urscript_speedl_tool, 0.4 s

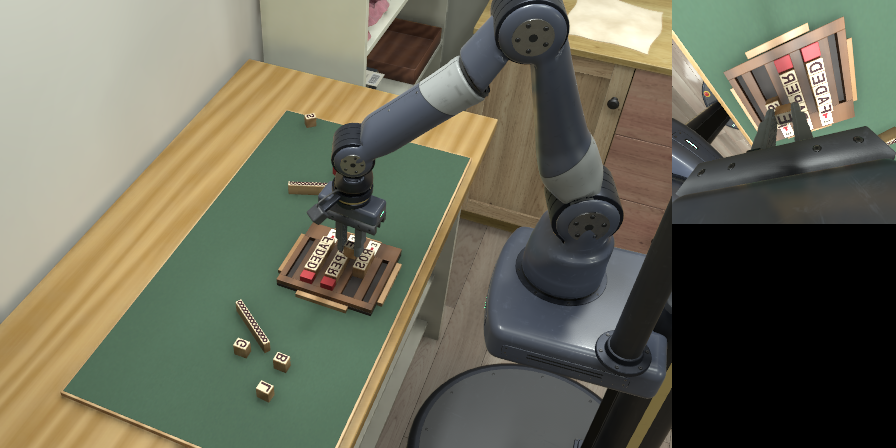R 33 988 957, 0 100 1, -88 -1 47, 23. Base. Camera 1079, 0 70 72, 100 -1 0

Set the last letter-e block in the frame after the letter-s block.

speedl(in_tool([0.050, -0.047, 0.044, -0.01, 0.00, -0.18]), a=5)
rq_move(233)
set_base([0.000, 0.000, 0.000])
